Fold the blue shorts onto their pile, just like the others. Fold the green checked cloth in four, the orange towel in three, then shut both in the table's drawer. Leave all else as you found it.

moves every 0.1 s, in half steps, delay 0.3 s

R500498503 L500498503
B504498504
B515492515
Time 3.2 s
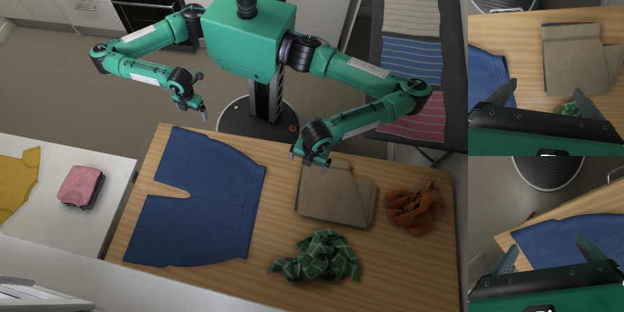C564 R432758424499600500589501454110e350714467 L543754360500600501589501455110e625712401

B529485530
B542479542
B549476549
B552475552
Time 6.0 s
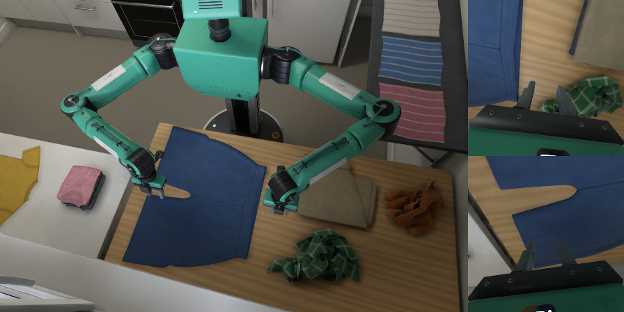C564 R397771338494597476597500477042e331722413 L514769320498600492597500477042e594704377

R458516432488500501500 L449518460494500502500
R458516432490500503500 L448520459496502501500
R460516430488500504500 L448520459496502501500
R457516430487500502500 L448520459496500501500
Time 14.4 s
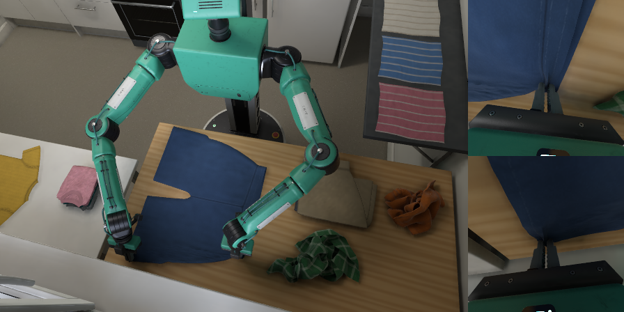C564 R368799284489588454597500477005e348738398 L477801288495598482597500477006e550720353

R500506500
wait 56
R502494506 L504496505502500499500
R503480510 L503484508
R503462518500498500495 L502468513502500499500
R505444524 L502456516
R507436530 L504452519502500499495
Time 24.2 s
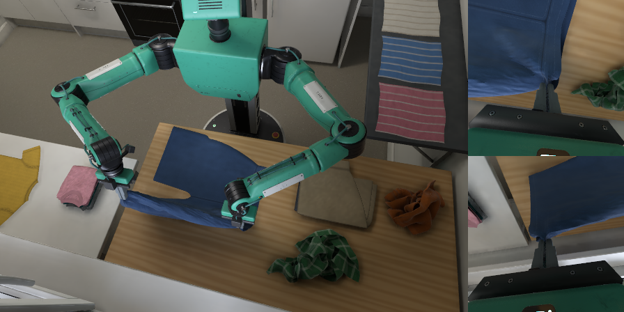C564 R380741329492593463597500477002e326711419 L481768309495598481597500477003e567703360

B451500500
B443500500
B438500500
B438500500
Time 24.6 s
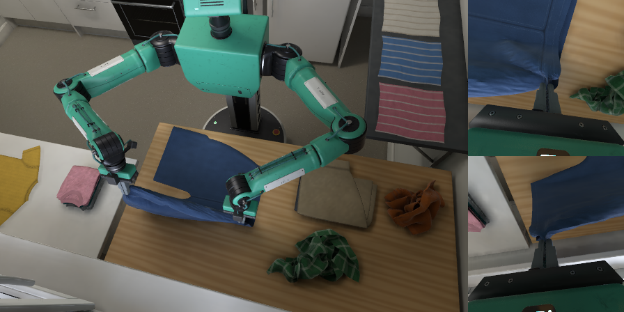C564 R381741336492593464597500477002e328711427 L482769316495598481597500477003e569703368

B442500500
B451500500
B462500500
B476500500
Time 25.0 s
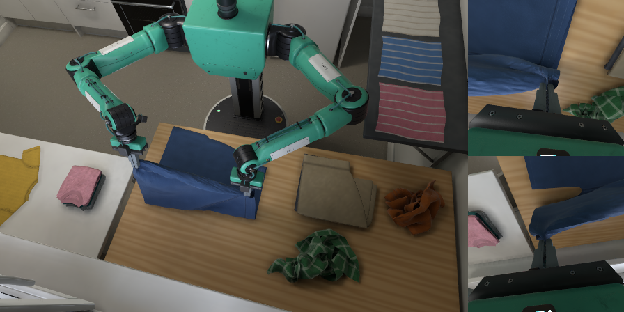C564 R387741362491593463597500477002e334711451 L488768342495598481597500477003e574703392

B490500500
hold
hold
hold
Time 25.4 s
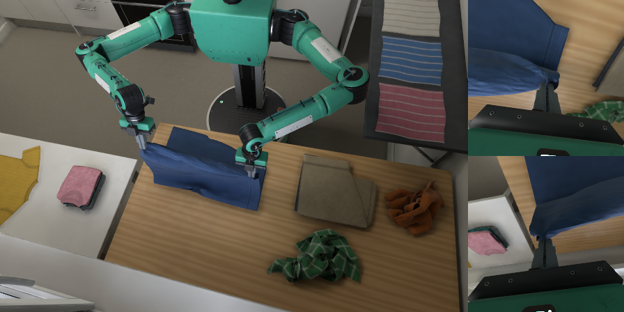C564 R391740378491593463597500477002e338711467 L492768358495598480597500477003e578703408

hold
hold
hold
hold
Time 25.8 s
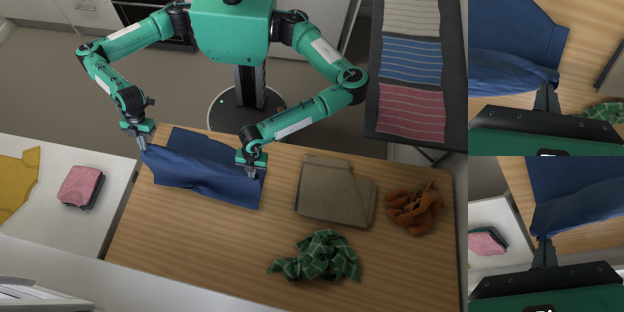C564 R391741377492593464597500477002e338711468 L492769357495598481597500477003e578703408

R501498502 L501498502
hold
hold
R502502513498500501500 L501500504498500501500
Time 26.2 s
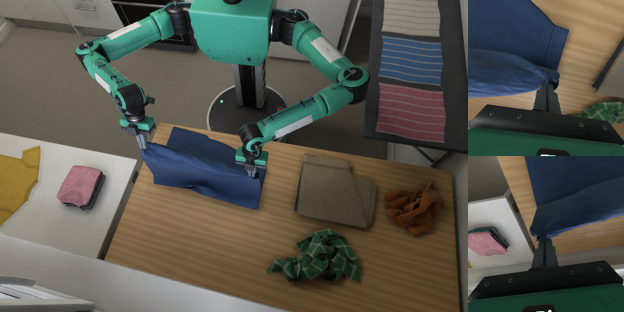C564 R391741378492593463597500477002e338711468 L492768358495598481597500477003e578703409

R506508523496500501500 L502502506496500501500
R510516535494500502500 L504504509491500501500
R512520543494500502500 L505504511490500503500
R512524551493500500500 L505508514490500503500
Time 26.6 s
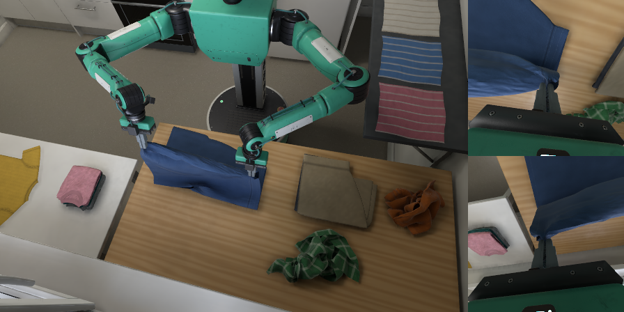C564 R391741379491593463597500477002e337711468 L492768358495598480597500477003e578703409

R513528552491500501500 L505510514490500503500
R513532552491500501500 L505512514488500504500
R513534549491500501500 L508512514488500504500
R513536549492500503500e486512525 L506514515488500504500
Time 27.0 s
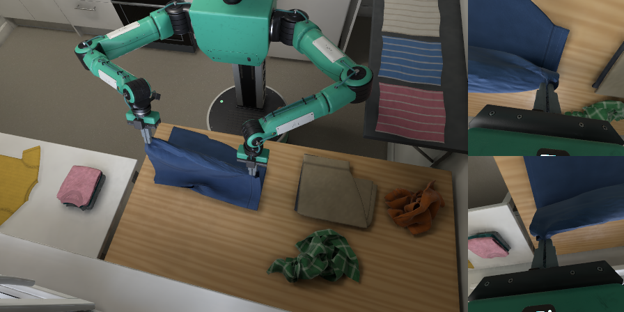C564 R393745387490590458597500477002e333714474 L493770360494596474597500477003e581703410

R512536548492500503500 L506514515488500504500
R511538546493500500500 L506516515488500501500
R510540545493500500500 L504516516488500501500
R509542543492500503500 L504518516490500503500
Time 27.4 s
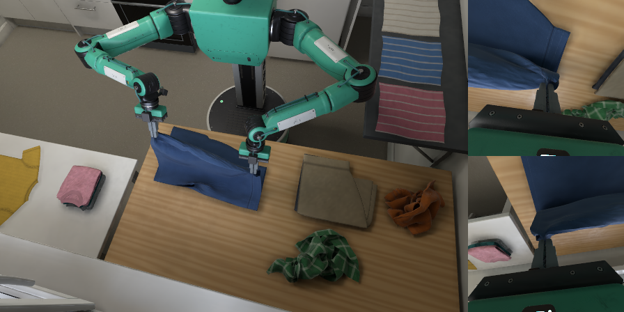C564 R396753397489587453597500477002e330718480 L494773363491594466597501477003e585705412

R510542542492500503500 L507520517490500503500
R510544542494500502500 L507520517488500504500e511508505
R509546540494500502500 L504520516488500504500
R507542534493500500500 L503520515491500501500
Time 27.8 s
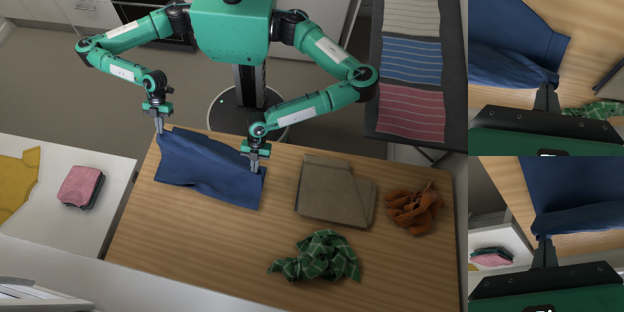C564 R398761406488584448597500477002e327722485 L494776366490590458597500477003e588707413

R505538528496500501500 L505520514493500500500
R504530522496500501500 L504514509494500502500
R503520515 L503508508
R503508510 L502502506498500501500
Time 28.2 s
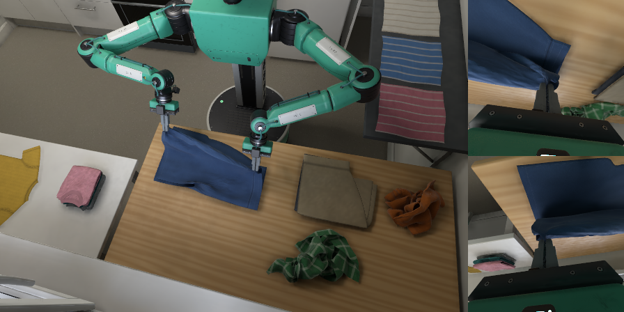C564 R400771414487581443597500477002e325727489 L495781369488587452597500476003e590709414

hold
hold
hold
hold
